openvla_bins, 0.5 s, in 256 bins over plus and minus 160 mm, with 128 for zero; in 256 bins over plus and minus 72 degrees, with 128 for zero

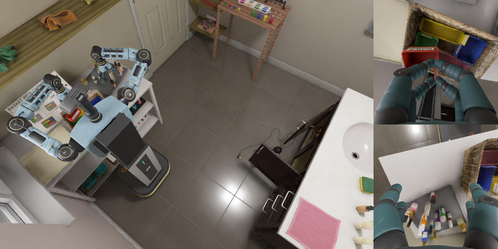R -566 -356 1512, 7 48 87, -74 62 -28, 112, tips 19 -66 131, 19 66 131, -19 66 131, -19 -66 131. L -787 -149 1388, 0 49 87, 45 -78 44, 0, tips 19 4 130, 19 -8 131, -19 -6 130, -19 6 130. Base. Camera 2210, -3 -44 -90

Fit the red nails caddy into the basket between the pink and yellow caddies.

128 128 128 128 128 128 255 128 128 128 128 128 128 128 128 128 128 128 128 161 96 153 129 139 150 0 128 128 128 128 128 128 128 128 128 128 128 128 128 128 128
